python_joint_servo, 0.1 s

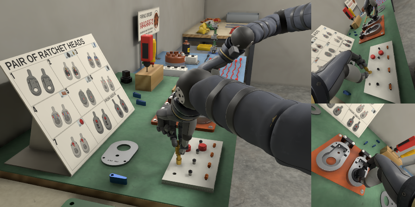R joints 67 58 -85 128 37 -74 74, 475 -190 64, 0 0 -100, 100 5 0, 10, tips 14 29 124, 15 63 125, 6 45 63, -10 43 56, -22 42 51. L joints 46 69 -59 118 84 -45 -17, 461 206 67, 6 -9 -99, -54 84 -11, 16, tips 15 -31 125, 23 -62 125, 6 -62 125, -10 -40 66, -22 -38 59. Torso joints 736. Base. Camera 303 824 422, 31 -88 -37, -94 -33 0
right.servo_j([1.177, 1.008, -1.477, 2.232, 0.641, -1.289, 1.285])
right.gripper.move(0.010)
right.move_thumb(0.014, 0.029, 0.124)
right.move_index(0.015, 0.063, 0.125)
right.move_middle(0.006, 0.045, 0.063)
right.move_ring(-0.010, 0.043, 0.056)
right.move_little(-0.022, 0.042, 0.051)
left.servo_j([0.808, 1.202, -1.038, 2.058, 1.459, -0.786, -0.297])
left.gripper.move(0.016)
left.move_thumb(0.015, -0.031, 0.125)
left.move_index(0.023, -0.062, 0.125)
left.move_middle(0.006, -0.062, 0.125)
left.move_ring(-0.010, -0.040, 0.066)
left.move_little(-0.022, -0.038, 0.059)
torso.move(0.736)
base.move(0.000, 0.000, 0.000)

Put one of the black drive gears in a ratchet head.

right.servo_j([1.177, 1.007, -1.477, 2.231, 0.642, -1.289, 1.284])
right.gripper.move(0.000)
right.move_thumb(0.016, 0.040, 0.121)
right.move_index(0.017, 0.052, 0.122)
right.move_ring(-0.010, 0.044, 0.056)
right.move_little(-0.021, 0.042, 0.052)
left.servo_j([0.807, 1.199, -1.039, 2.053, 1.461, -0.785, -0.302])
left.move_index(0.023, -0.062, 0.126)
left.move_middle(0.006, -0.061, 0.125)
left.move_ring(-0.010, -0.040, 0.065)
left.move_little(-0.021, -0.039, 0.058)
